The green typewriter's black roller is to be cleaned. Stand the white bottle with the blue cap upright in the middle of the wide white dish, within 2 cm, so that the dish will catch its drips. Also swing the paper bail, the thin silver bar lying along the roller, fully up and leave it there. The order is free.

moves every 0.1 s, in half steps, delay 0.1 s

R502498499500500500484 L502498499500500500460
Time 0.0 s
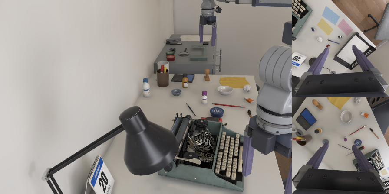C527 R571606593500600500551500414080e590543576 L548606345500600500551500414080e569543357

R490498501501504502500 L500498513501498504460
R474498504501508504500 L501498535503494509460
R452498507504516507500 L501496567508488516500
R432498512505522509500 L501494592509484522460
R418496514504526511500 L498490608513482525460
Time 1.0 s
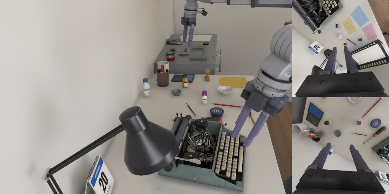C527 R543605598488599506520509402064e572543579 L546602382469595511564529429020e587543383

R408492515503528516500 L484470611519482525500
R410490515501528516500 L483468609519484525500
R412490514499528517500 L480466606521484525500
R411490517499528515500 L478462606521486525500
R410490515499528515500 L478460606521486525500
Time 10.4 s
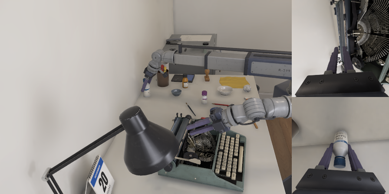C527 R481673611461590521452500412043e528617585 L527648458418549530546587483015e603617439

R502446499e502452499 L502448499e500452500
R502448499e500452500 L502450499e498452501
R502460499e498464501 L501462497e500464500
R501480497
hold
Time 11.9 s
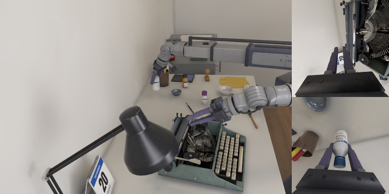C527 R499663610468590530432500427043e540607580 L527638458418549530546587483015e603607439

R590496493500538500500
R590496493499538498500
R593496495499538498500
R590496493500538500500
R590496493500538500500
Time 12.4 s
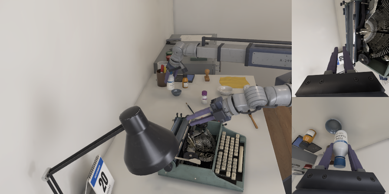C527 R520663609478590538413500450043e555607573 L527638458418549530546587483015e603607439

R590496493500538500500
R592496493499538498500
R592496493499538498500
R592496493499538498500
R592496493500538500500
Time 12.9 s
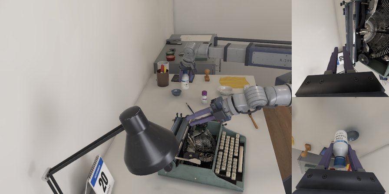C527 R544663608493590543401500484043e569607568 L527638458418549530546587483015e603607439

R590496492500536500500
R592496491500538500500
R592496491500538500500
R592496491500538500500
R592496491500538500500
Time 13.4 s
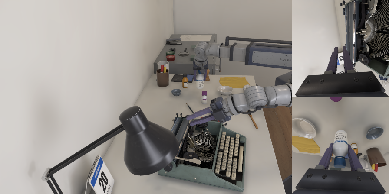C527 R565663606506590544401500513043e582607565 L527638458418549530546587483015e603607439

R592496491499538498500
R591496489499536498500
R591496489500536500500
R589496490500538500500
R582496492500534500500
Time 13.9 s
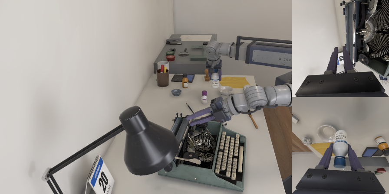C527 R590663604520590539411500546043e595607564 L527638458418549530546587483015e603607439

R571496491500530500500
R551496494500522500500
R530496494500512500500
R514496498500506500500
R506496498500502500500
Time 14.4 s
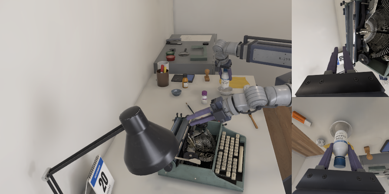C527 R603663603528590534422500563043e604607565 L527637458418549530546587483015e603607439

hold
hold
R499498498
R499508498e498510501 L500508500e500510500
R499524498e500526500 L500524500e500526500
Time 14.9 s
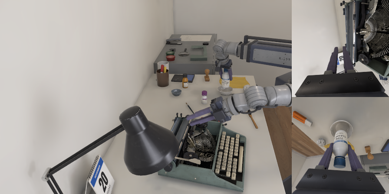C527 R603663603528590534422500563043e605607565 L527638458418549530546587483015e603607439

R499540498e500540500 L499540498e500540500
R499544498e500548500 L501546497e499548498
R499538498e500540500 L501540497e500540500
R501520497e500524500 L501522497e500524500
hold
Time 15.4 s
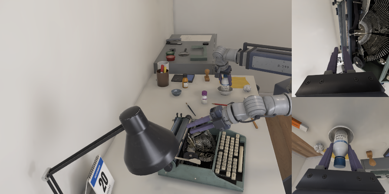C527 R603672603528590534422500563043e605615565 L527646458418549530546587483015e603615439

hold
L500498500
hold
hold
R500498500500500500513
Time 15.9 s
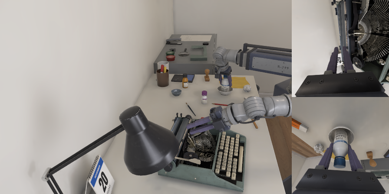C527 R603673603528590534422500563043e605616565 L527647458418549530546587483015e603616439

hold
hold
hold
hold
hold
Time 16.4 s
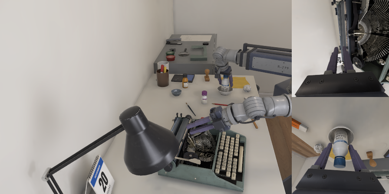C527 R603673603528590534422500563056e605616565 L527647458418549530546587483015e603616439

R499496496502500499510
R496488493508500493500
R492478488515500487516
R487464481523500482500
R482452477530500477500
